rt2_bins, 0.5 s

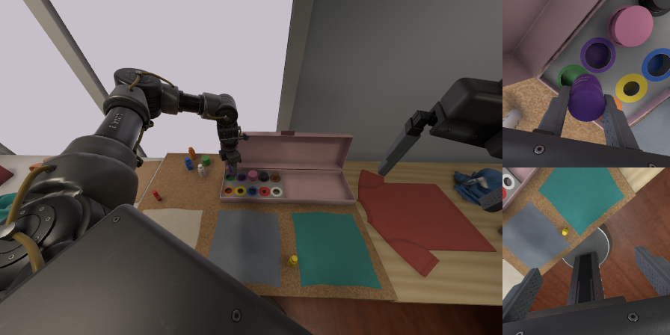R 371 -109 1280, 0 0 -100, 0 -100 0, 110. L 525 373 904, 0 0 -100, -52 -86 0, 37. Base. Head 30 47. Camera 119 40 1463, 59 34 -73, 50 -87 0

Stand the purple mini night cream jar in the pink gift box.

0 128 128 128 128 128 128 0 144 111 107 128 128 128 184 128 128 128 128 128
